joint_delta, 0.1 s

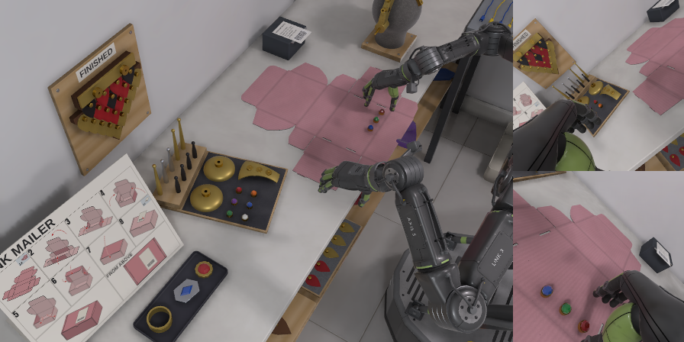R joints 64 40 -69 114 41 -82 59, 494 -112 46, 0 -1 -100, 99 16 0, 64, tips 15 7 126, 24 86 129, 3 86 128, -13 86 124, -31 86 110. L joints 6 72 23 129 73 -86 26, 395 363 189, 9 -3 -100, -99 10 -9, 72, tips 15 -3 124, 21 -89 126, 4 -91 125, -12 -91 122, -28 -95 107. Torso joints 323. Base. Camera 147 1163 1262, 34 -54 -77, -85 -53 0

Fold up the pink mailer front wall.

R503510503485529552427524t501488498i497513497m501512498r501513497l502512496 L514482423571451559548482t500490500i500507500m500507500r500508500l500510502 B500500500
